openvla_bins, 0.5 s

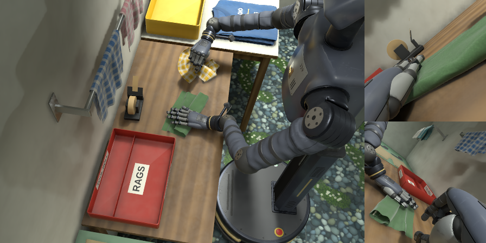R 72 -238 1616, -27 87 41, -34 31 -89, 10, tips 15 29 124, 15 65 126, 7 43 75, -10 40 66, -21 39 60. L 20 11 1618, -46 35 82, 82 51 25, 29, tips 53 -105 74, 27 -144 97, 4 -153 102, -17 -144 98, -40 -123 85. Base. Camera 2099, 3 -54 -84

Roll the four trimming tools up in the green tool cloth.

128 128 128 128 128 128 27 128 128 128 128 128 128 128 128 128 128 128 128 128 128 128 118 123 130 128 128 128 81 132 130 128 128 128 128 128 128 128 128 128 128 128 128 128 128 128 128
